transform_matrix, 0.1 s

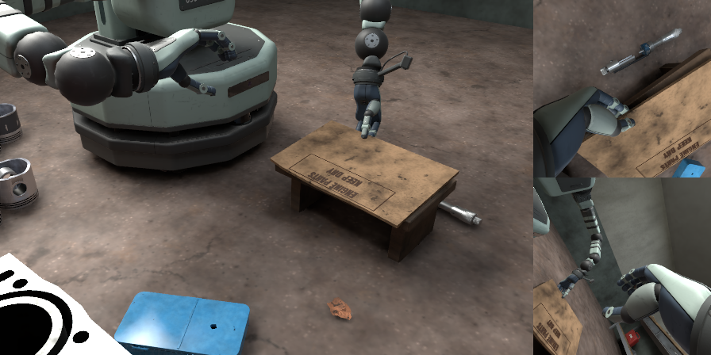R 449 -291 358, 31 72 -62, -9 67 74, 44, tips 13 11 105, 18 67 106, 3 68 105, -10 68 102. L 533 47 143, 30 -87 -39, -2 -41 91, 1, tips 13 -32 105, 19 -46 106, 4 -45 105, -11 -44 103. Camera 970 -806 624, -54 66 -53, 77 64 0
right matrix: -0.946 -0.085 0.312 0.449 0.178 0.668 0.723 -0.291 -0.270 0.739 -0.617 0.358; gripper: 0.044; thumb: 0.013 0.011 0.105; index: 0.018 0.067 0.106; middle: 0.003 0.068 0.105; ring: -0.010 0.068 0.102
left matrix: 0.954 -0.021 0.299 0.533 0.264 -0.414 -0.871 0.047 0.142 0.910 -0.390 0.143; gripper: 0.001; thumb: 0.013 -0.032 0.105; index: 0.019 -0.046 0.106; middle: 0.004 -0.045 0.105; ring: -0.011 -0.044 0.103

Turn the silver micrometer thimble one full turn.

right matrix: -0.946 -0.085 0.312 0.449 0.178 0.668 0.723 -0.291 -0.270 0.739 -0.617 0.359; index: 0.018 0.068 0.106
left matrix: 0.954 -0.018 0.299 0.533 0.264 -0.417 -0.870 0.047 0.140 0.909 -0.393 0.142; gripper: 0.000; thumb: 0.013 -0.039 0.102; index: 0.018 -0.041 0.104; middle: 0.004 -0.044 0.105; ring: -0.011 -0.042 0.102
